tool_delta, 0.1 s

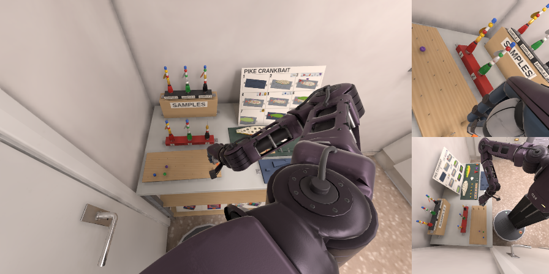R 29 554 282, 0 100 0, -51 0 86, 0, tips 13 34 105, 20 44 106, 5 45 106, -8 35 52, -18 34 47. Base. Head -34 54. Camera 668, 0 81 59, 100 0 0

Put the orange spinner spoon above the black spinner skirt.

R498506468500500483500t500507498i499497499m500496498r500500500l500500501 B500500500
